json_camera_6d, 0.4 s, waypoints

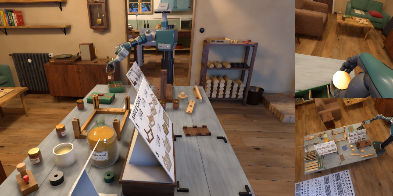R -341 -236 1819, -13 99 2, -94 -13 33, 42, tips 16 18 124, 24 75 126, 6 75 125, -10 43 56, -22 42 51. Base. Camera 656, -1 -92 -40
{"arm": {"position": [-0.341, -0.236, 1.819], "rotation": [-0.328, -0.029, -0.944, -0.935, -0.129, 0.329], "gripper": 0.042, "thumb": [0.016, 0.018, 0.124], "index": [0.024, 0.075, 0.126], "middle": [0.006, 0.075, 0.125], "ring": [-0.010, 0.043, 0.056], "little": [-0.022, 0.042, 0.051]}, "base": [0.000, 0.000, 0.000]}

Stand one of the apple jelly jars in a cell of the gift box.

{"arm": {"position": [-0.342, -0.221, 1.825], "rotation": [-0.327, -0.031, -0.945, -0.936, -0.130, 0.328], "gripper": 0.027, "thumb": [0.016, 0.038, 0.120], "index": [0.022, 0.064, 0.124], "middle": [0.006, 0.067, 0.123], "ring": [-0.010, 0.043, 0.056], "little": [-0.021, 0.041, 0.052]}, "base": [0.000, 0.000, 0.000]}
